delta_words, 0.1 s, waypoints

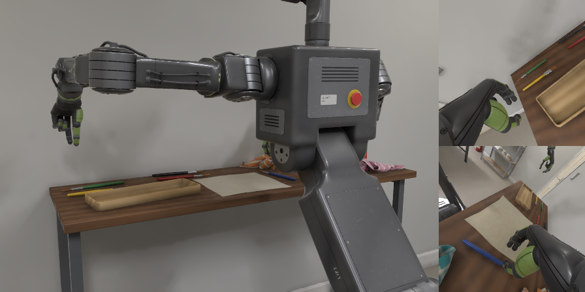R 221 280 1595, 0 100 -1, -84 0 -54, 29, tips 15 25 124, 23 68 125, 6 69 125, -10 40 66, -22 39 60. L -419 166 1172, 1 100 0, 49 -1 -87, 28, tips 15 -25 124, 23 -68 125, 6 -68 125, -10 -40 66, -21 -39 60. Base. Camera 376, 0 16 99, 100 0 0

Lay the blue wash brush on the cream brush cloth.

R right 1 down 10 tipaway 1 open 1t500499500i500500500m500500500r500500500l500500501 L right 1 down 22 away 37 cw 2 open 1t500501500i500498500m500500500r500500500l500500500 B500500500
